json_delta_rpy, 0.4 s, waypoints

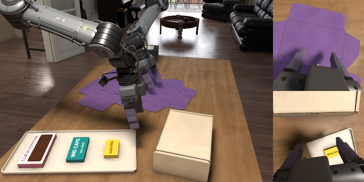R 428 -383 106, 21 2 -98, 36 -93 6, 94. L 322 -26 57, 50 0 -87, 1 -100 0, 70. Base. Camera 766 -966 552, -44 77 -46, 87 50 -1

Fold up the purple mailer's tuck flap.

{"right": {"position": {"x": 57.6, "y": 76.3, "z": -43.4}, "rotation": {"roll": -4.1, "pitch": 0.9, "yaw": 17.0}}, "left": {"position": {"x": -0.1, "y": 0.2, "z": 0.0}}, "base": {"forward": -0.2, "left": 0.1, "turn_left": 0.0}}
